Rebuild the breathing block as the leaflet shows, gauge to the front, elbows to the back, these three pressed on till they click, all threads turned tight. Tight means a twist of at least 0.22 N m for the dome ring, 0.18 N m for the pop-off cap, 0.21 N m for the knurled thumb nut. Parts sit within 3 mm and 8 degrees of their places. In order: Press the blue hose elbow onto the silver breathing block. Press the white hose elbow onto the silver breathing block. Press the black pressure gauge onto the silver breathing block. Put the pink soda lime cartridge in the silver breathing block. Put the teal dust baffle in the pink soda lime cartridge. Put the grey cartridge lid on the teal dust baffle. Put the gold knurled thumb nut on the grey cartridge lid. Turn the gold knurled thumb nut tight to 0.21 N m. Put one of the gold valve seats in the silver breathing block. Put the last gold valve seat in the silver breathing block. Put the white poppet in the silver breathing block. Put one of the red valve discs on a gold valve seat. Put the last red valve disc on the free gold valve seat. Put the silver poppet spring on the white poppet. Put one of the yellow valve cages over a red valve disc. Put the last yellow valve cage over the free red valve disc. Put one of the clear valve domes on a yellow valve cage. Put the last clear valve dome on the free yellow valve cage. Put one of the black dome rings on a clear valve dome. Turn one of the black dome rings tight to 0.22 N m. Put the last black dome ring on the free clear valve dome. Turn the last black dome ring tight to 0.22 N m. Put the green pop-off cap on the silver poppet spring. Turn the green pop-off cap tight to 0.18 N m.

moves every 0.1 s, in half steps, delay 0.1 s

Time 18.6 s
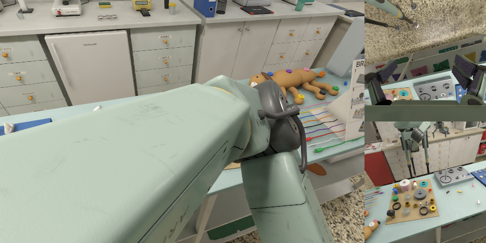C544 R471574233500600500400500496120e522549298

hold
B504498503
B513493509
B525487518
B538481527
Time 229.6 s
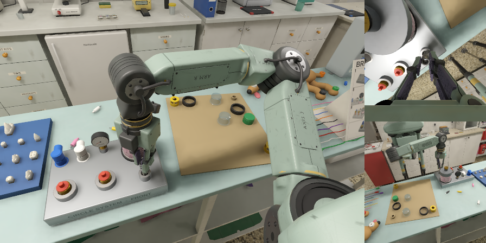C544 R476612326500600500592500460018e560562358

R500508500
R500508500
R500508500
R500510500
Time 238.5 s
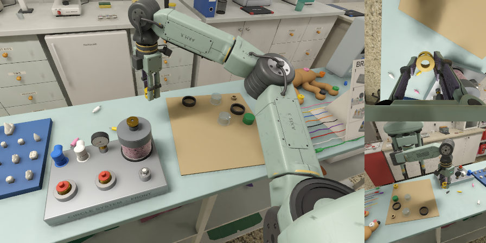C544 R472604392500600500562500421039e553568360

R440474412498484501500
R441478414498482501500
R438480409500482500500
R441484410500484500500
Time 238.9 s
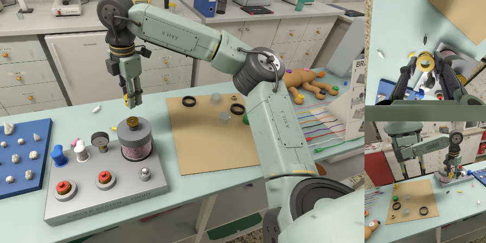C544 R459599373500600500571500430039e544563358

R441486407498482501500
R445492409498482501500
R446496407498484501500
R447500406500484500500e442500483
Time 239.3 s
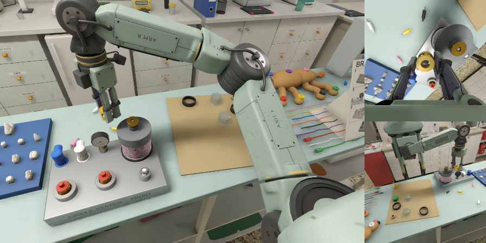C544 R447596353500600500579500439039e533561354

R449504405500484500500
R448510403500482500500
R451518404500482500500
R454530409498484501500
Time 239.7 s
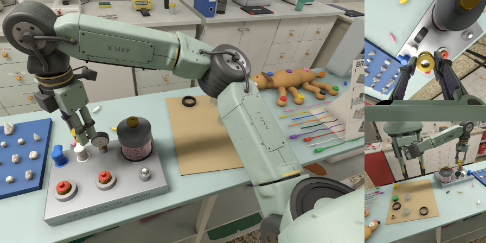C544 R435597333500600500586500449039e520560350

R458544416498486501500
R469558435498488501500
R482566457
R492554482498498501500
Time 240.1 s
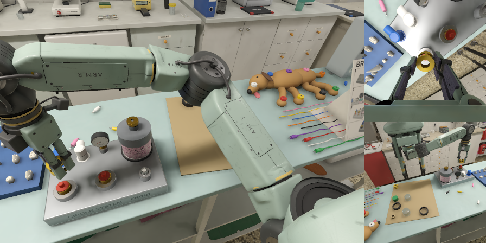C544 R427606315500600500591500459039e510563346

R497540495500498500500
R500518500
R502506499
hold
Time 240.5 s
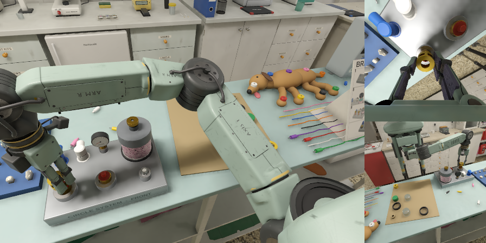C544 R426614313500600500592500460039e508567347

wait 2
R500502500
R500504500
R500506500
R500508500
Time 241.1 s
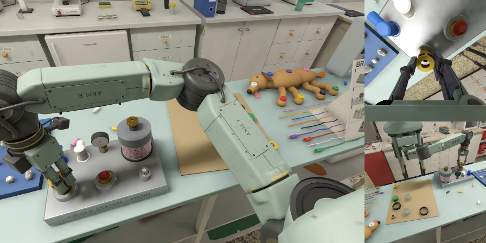C544 R426615313500600500592500460039e508567347

R500508500
R500508500
R500508500
R500508500
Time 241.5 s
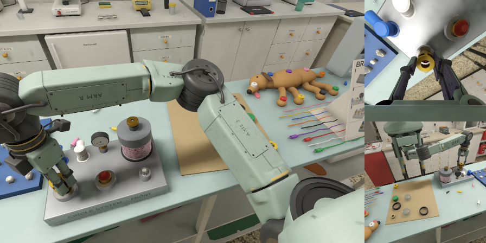C544 R426617313500600500592500460039e508568347

R500510500
R500510500e500512504
R500510500
R500510500
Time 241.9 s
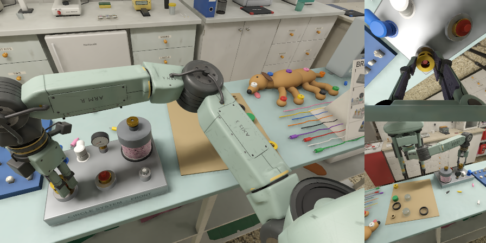C544 R426619313500600500592500460039e508569348

R500510500
R500510500
R500508500
hold
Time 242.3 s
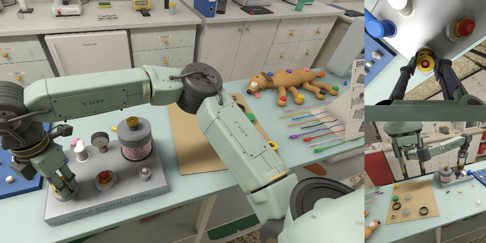C544 R426621313500600500592500460039e508570348

hold
R500502500500500500510
hold
hold
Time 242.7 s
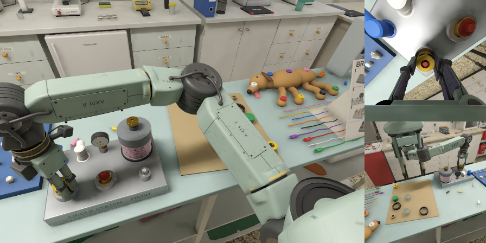C544 R426621313500600500592500460040e508571348

hold
hold
hold
R500486500
R500470500
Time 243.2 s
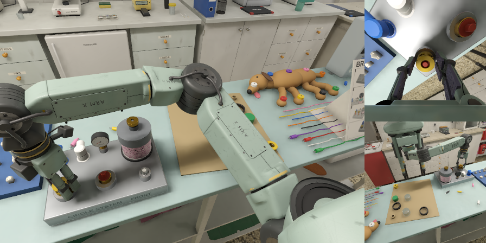C544 R426621313500600500592500460049e508571348

R503458501
R507456500
R529462506
R554472510
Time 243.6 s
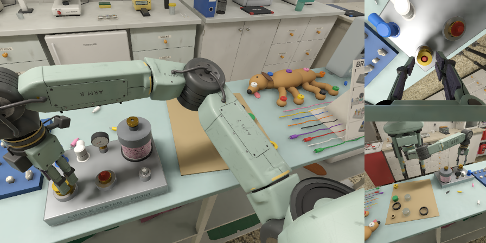C544 R427613313500600500592500460049e509567347

R584482518
R602488520500500500505e592498539
R610494522
R611498523
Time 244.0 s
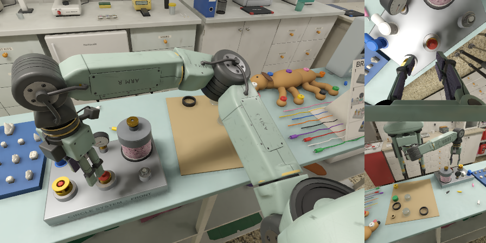C544 R445609317499600501592501460053e524564353

R614500524
R614502524e608516523
R612504525
R611506528
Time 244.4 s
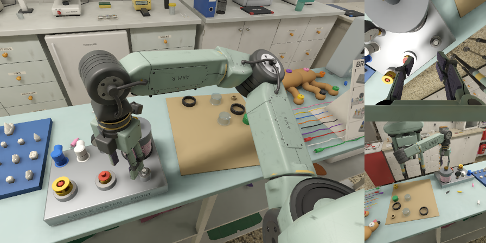C544 R469609322499600501592501460054e546566359

R612506530
R609506529e626504482
R613508531e632506472
R609508529e629504460
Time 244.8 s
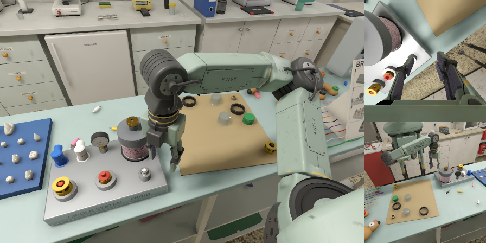C544 R492610328499600500592501460054e572569359

R609510532e629508448
R607510533e627506436
R608510534e623512426
R609512536e616510414
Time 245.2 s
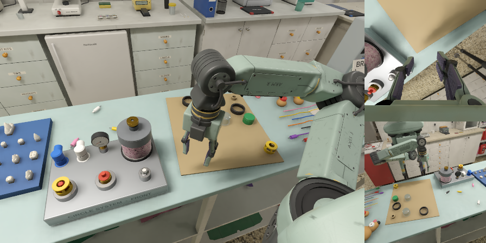C544 R515612335499600500592501460054e599571348

R606512535e604506405
R604512536e593502397
R605514538e580498391
R604514539e569502395
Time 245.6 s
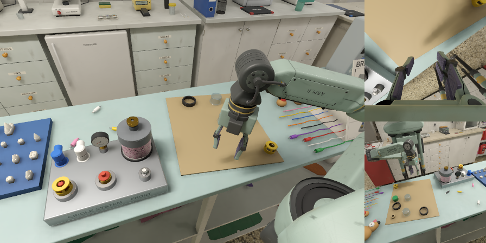C544 R537615342499600500592500460054e622573328

R605516541e556504401
R604516539e544508409
R606520543e533500414
R603522542e525498423
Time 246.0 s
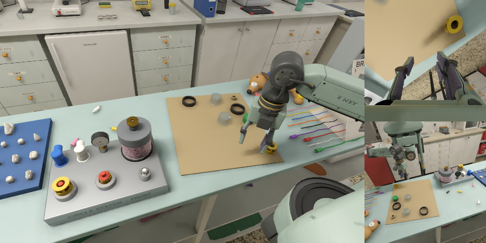C544 R560618350499600500592500460054e635575307

R596526541e520510442
R585528539
R560528528
R532524516
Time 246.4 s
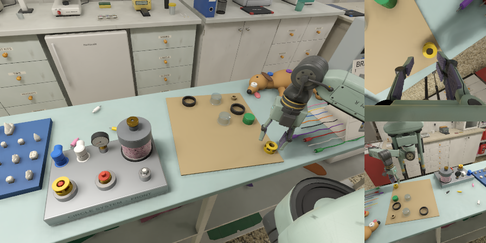C544 R579624359500600499592500460054e640577294

R511514507
hold
hold
hold
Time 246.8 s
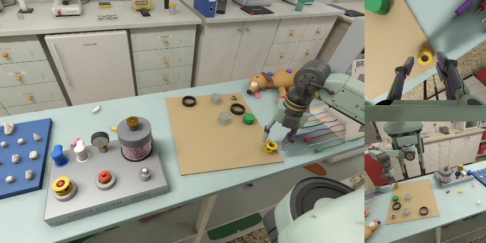C544 R582627360500600500592500460054e640580293

hold
R497506499
R497516499
R497528499
R499534498
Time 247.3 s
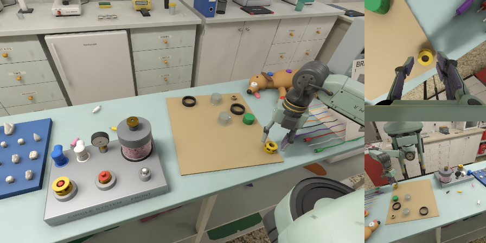C544 R581628360500600500592500460054e640580293

R499530498
R500520500
R500510500
hold
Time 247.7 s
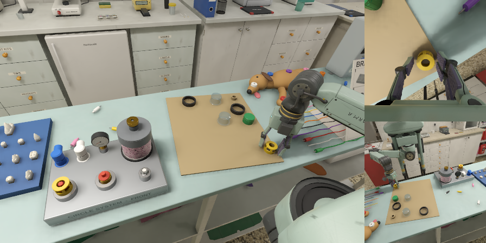C544 R581634360500600500592500460054e641583293

hold
R500500500500500500483
hold
hold
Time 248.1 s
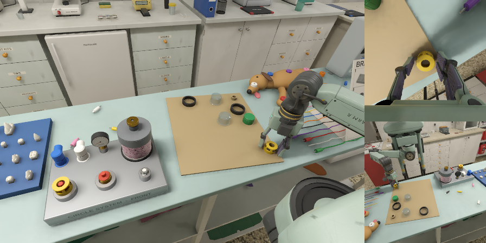C544 R581634360500600500592500460052e641583293

hold
hold
hold
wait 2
R500488500
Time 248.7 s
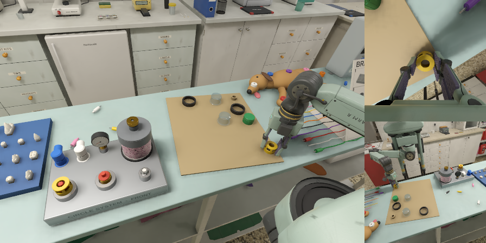C544 R581634360500600500592500460038e641583293

R497474499
R484464493
R465464483
R437462472
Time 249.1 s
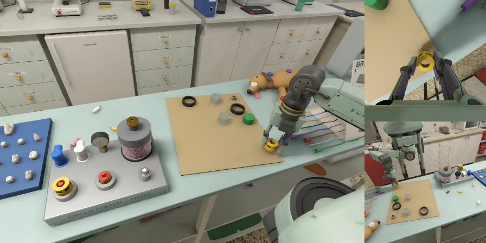C544 R579629359500600500592500460038e641581293

R417464465
R402466460
R400472459
R397474458
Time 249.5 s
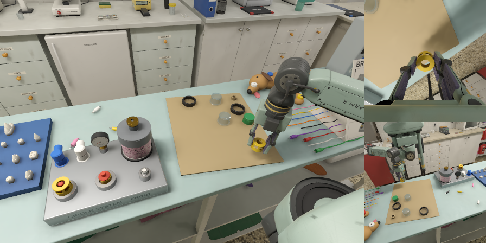C544 R561621351501600500592499460038e637572300

R395476459e455454566
R395478462e449472583
R394480465e441488597
R391480464e427500609
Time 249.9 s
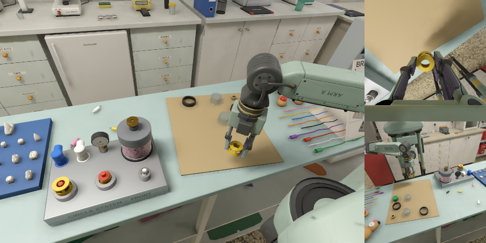C544 R539616343501600500592499460038e627563314

R394480465e415506609
R395482466e404502602
R391484468e391502598
R391486471e385494581
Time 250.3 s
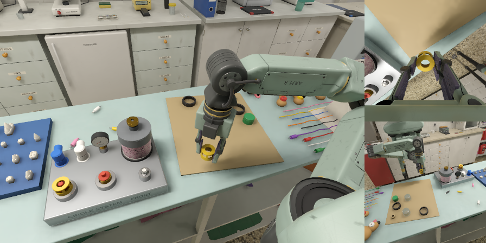C544 R517612335501600500592499460038e609562337

R389486472e377498571
R392486473e376496558
R392488473e372506551
R388490475e372500535
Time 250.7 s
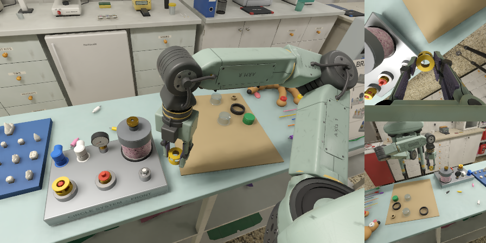C544 R494609329501600500592499460038e583561352

R389492477e380488517
R387492478e380498512
R389496481e380514509
R392502482e387514501
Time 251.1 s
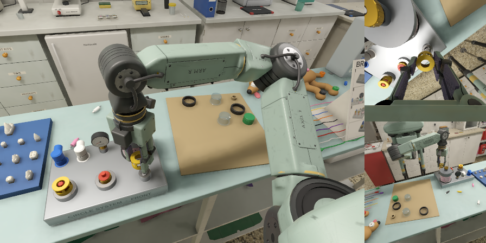C544 R470608324501600500592499460038e556560357

R400508487
R420514489
R449524495
R477528500
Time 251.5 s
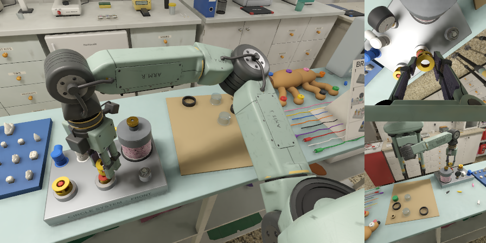C544 R451610320501600500592499460038e535562356

R494528501
R499518503
hold
R500500500
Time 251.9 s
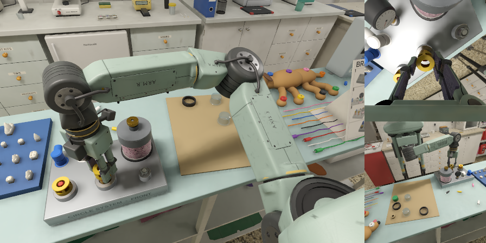C544 R450614321500600500592500460038e532564356

hold
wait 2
R500502500
R500506500
R500510500
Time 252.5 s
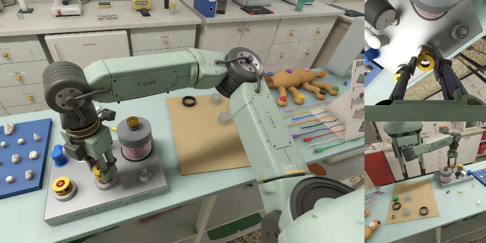C544 R450615321500600500592500460038e532564356

R500510500
R500510500
R500510500
R500512500
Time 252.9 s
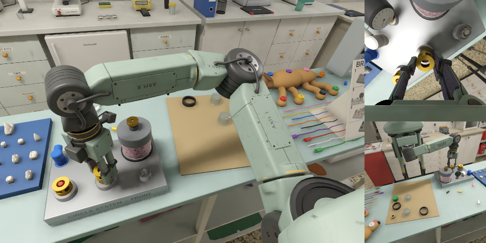C544 R450617321500600500592500460038e532564356

R500512500
R500510500
R500510500
R500510500
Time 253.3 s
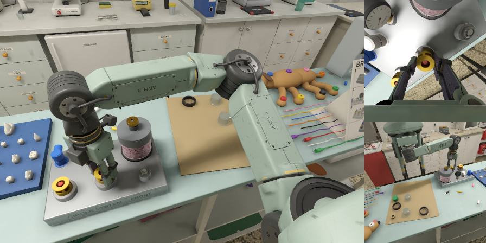C544 R450619320500600500592500460038e532565356

R500510500
R500508500
hold
hold
